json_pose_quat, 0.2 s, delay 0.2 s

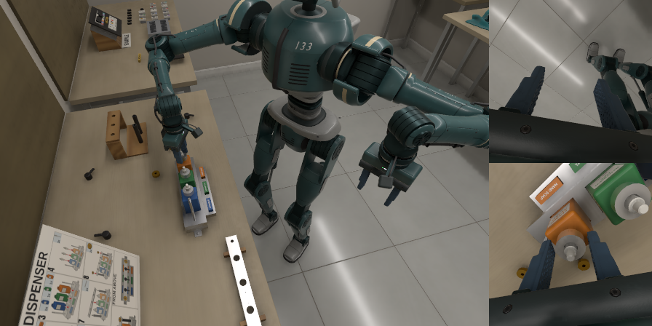R 437 -166 958, 0 0 -100, 83 55 0, 40. L 259 410 1109, 0 -1 -100, 0 -100 1, 60. Base. Camera 771 486 1687, -47 -48 -74, -70 71 -2
{"right": {"position": [0.437, -0.166, 0.958], "rotation": [0.000, -0.474, -0.880, 0.000], "gripper": 0.040}, "left": {"position": [0.259, 0.410, 1.109], "rotation": [0.003, 1.000, 0.001, -0.001], "gripper": 0.060}, "base": [0.000, 0.000, 0.000]}

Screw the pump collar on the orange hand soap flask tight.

{"right": {"rotation": [0.000, -0.075, -0.997, 0.001]}, "left": {"position": [0.258, 0.410, 1.109]}}
